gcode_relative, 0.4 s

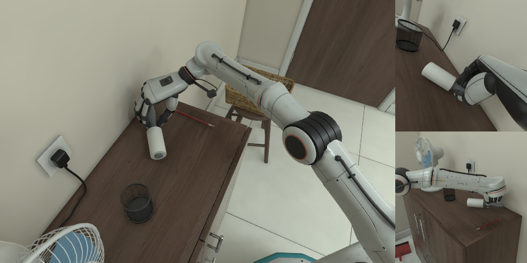R 759 367 48, -7 31 -95, 3 95 31, 16, tips 23 47 176, 30 85 178, 6 84 178, -17 84 173, -39 82 155. Camera 150 459 797, 56 -24 -80, -35 -93 3

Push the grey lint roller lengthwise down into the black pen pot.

G91 G1 X-43.6 Y6.7 Z56.9 A3.3 B-8.6 C9.8 S1.4
